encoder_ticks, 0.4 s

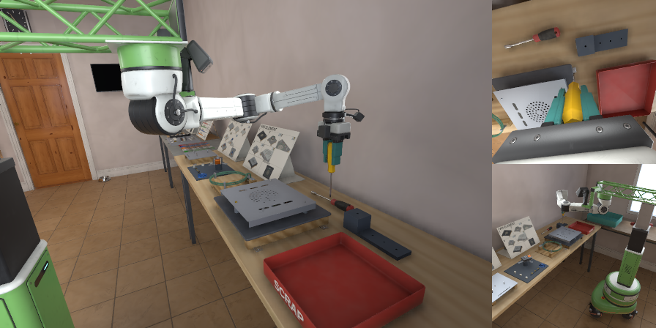R joints -37 86 80 88 -86 -100 128, 832 -79 249, 0 0 -100, 1 -100 0, 27. Torso joints 458. Base. Camera 290 -669 479, 36 89 -29, 92 -39 -5
1632,3025,2956,3054,1073,909,3510,27,458,0,0,2048

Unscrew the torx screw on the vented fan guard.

1473,2998,2935,3278,1045,865,3454,1,456,0,0,2048
